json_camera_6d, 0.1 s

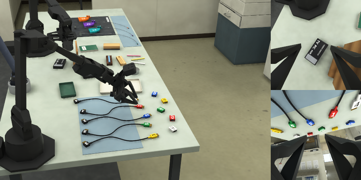R 2 37 1418, 71 55 43, -2 -59 80, 40. L -409 -227 1829, -34 53 77, 87 -14 48, 66. Camera 827, 2 -87 -50
{"right": {"position": [0.002, 0.037, 1.418], "rotation": [-0.700, 0.585, 0.410, -0.025, -0.594, 0.804], "gripper": 0.040}, "left": {"position": [-0.409, -0.227, 1.829], "rotation": [-0.365, -0.835, 0.411, 0.865, -0.141, 0.481], "gripper": 0.066}}

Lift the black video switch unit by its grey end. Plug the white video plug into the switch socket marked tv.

{"right": {"position": [-0.011, 0.019, 1.465], "rotation": [-0.662, 0.689, 0.297, -0.188, -0.536, 0.823], "gripper": 0.040}, "left": {"position": [-0.410, -0.204, 1.818], "rotation": [-0.176, -0.893, 0.415, 0.962, -0.068, 0.264], "gripper": 0.066}}
